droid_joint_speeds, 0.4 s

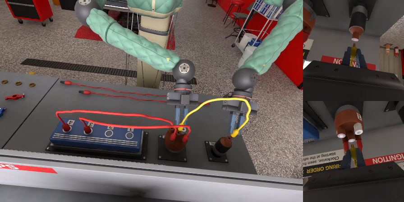R joints 68 -6 -93 69 23 -63 76, 860 381 180, 71 21 -67, -29 96 0, 16. L joints 69 74 -96 100 28 -33 70, 814 590 178, 74 6 -67, -9 100 0, 16. Torso joints 885. Base. Camera 1222 322 642, -68 -13 -72, -28 96 10

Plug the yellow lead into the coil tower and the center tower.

[-0.01, -0.01, 0.00, -0.03, 0.00, 0.01, 0.00, 1.00, -0.01, -0.01, 0.00, -0.02, -0.01, 0.01, 0.01, 1.00, 0.000, 0.000, 0.000, 0.000]
